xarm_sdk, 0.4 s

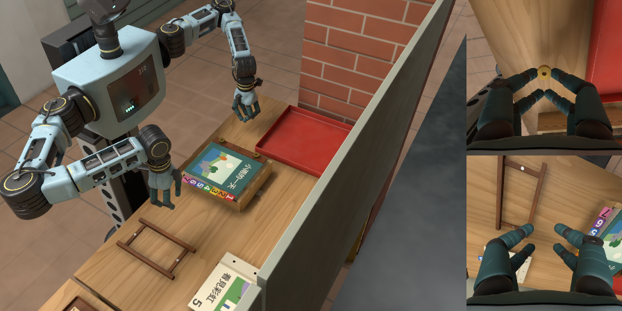R 376 -194 154, 1 0 -100, -32 95 0, 30, tips 19 -23 131, 19 23 131, -19 23 131, -19 -24 131. L 321 312 63, 0 -1 -100, 99 -15 0, 16, tips 18 16 131, 19 -16 131, -19 -8 128, -19 8 128. Base. Camera 955 -671 1048, -41 57 -71, 84 54 -5
right.set_servo_cartesian([376.2, -193.9, 153.9, -179.9, 0.3, -161.3])
right.set_gripper_position(226)
right.move_thumb(18.6, -23.1, 130.9)
right.move_index(18.6, 22.9, 131.1)
right.move_middle(-18.6, 22.8, 131.1)
right.move_ring(-18.6, -23.6, 131.2)
left.set_servo_cartesian([320.6, 311.9, 63.0, -179.9, 0.4, 81.5])
left.set_gripper_position(124)
left.move_thumb(18.4, 16.2, 131.1)
left.move_index(18.6, -16.2, 130.6)
left.move_middle(-18.6, -7.8, 128.1)
left.move_ring(-18.6, 7.8, 127.9)
base.move(0.0, 0.0, 0.0)

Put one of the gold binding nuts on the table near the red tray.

right.set_servo_cartesian([377.0, -194.1, 153.5, -179.9, 0.3, -161.3])
right.set_gripper_position(228)
right.move_thumb(18.6, -23.3, 130.6)
right.move_index(18.6, 22.8, 131.1)
right.move_middle(-18.6, 22.7, 131.1)
right.move_ring(-18.6, -23.7, 130.5)
left.set_servo_cartesian([310.9, 322.5, 16.3, -180.2, 0.2, 62.8])
left.set_gripper_position(8)
left.move_thumb(18.4, 10.8, 128.8)
left.move_index(17.6, -8.2, 127.6)
left.move_middle(-18.6, -7.6, 127.8)
left.move_ring(-18.6, 7.7, 127.9)
base.move(-0.1, 0.0, 0.0)
